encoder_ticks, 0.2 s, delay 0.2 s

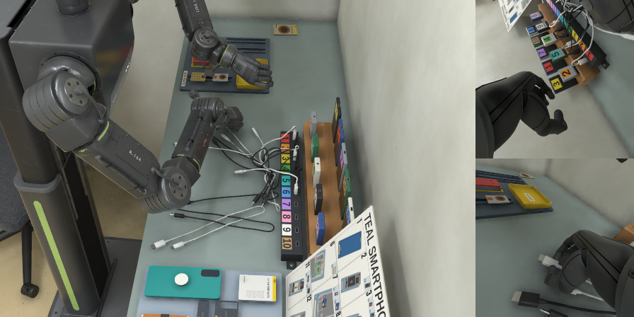R joints 34 1 -82 89 19 -53 57, 330 226 12, -23 31 -92, 79 61 0, 4, tips 14 27 90, 15 50 92, 5 38 53, -8 36 47, -18 35 43. L joints 56 79 -99 137 -29 -51 28, 452 263 165, 80 43 -42, -47 88 0, 13, tips 14 -22 90, 14 -57 91, 5 -36 62, -8 -34 56, -18 -33 50. Torso joints 791. Base. Camera 492 -991 1109, -7 70 -71, 99 11 0
2433,2056,1119,3063,2259,1444,2697,4,14,27,90,15,50,92,5,38,53,-8,36,47,-18,35,43,2691,2942,921,3606,1716,1466,2371,13,14,-22,90,14,-57,91,5,-36,62,-8,-34,56,-18,-33,50,791,0,0,2048

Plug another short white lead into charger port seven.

2497,2122,1092,3193,2228,1363,2649,0,15,31,89,16,46,90,5,38,54,-8,35,48,-18,35,44,2690,2942,921,3605,1715,1465,2371,13,14,-21,90,15,-58,91,5,-37,62,-9,-34,56,-17,-33,50,791,0,0,2048
